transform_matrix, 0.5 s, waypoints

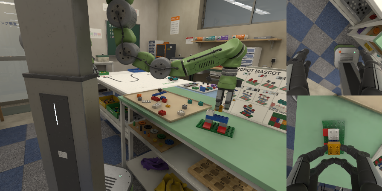R 95 -680 114, 0 0 -100, 94 -34 0, 25, tips 19 -21 146, 18 21 146, -18 5 141, -18 -6 141. L 396 229 157, 0 0 -100, 0 -100 0, 126, tips 18 74 147, 18 -74 147, -18 -74 147, -18 74 147. Base. Camera -630 -495 369, 92 25 -30, 27 -96 1
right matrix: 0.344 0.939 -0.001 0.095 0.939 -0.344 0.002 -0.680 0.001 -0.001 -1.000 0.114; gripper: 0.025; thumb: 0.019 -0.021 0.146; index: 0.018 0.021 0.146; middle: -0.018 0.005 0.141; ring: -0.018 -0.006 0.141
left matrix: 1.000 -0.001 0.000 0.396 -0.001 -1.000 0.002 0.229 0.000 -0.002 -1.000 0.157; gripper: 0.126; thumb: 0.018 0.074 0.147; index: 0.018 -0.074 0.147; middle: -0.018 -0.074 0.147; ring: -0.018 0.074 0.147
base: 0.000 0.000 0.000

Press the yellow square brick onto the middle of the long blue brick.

right matrix: 0.333 0.943 -0.006 0.096 0.943 -0.333 0.002 -0.681 0.000 -0.006 -1.000 0.087; gripper: 0.010; thumb: 0.019 0.004 0.135; index: 0.018 -0.015 0.128; middle: -0.018 -0.013 0.131; ring: -0.018 0.011 0.132
left matrix: 1.000 -0.001 0.000 0.396 -0.001 -1.000 0.001 0.229 0.000 -0.001 -1.000 0.157
